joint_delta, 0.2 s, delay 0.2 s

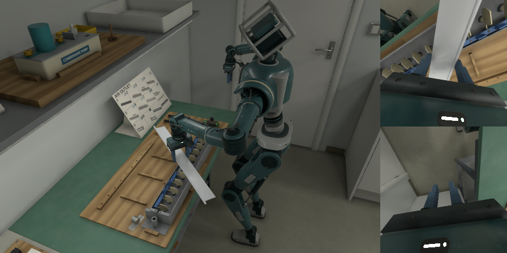R joints 74 93 -78 127 -92 86 -146, 313 -393 969, 0 -1 -100, 1 100 -1, 26. L joints 80 94 -89 119 86 -82 -16, 325 428 941, 0 0 -100, 67 74 0, 57. Torso joints 420. Base. Camera -115 1328 1828, 32 -75 -58, -93 -37 -3

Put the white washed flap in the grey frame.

R488500511500500499500500 L528563460563489510176490 B500500500
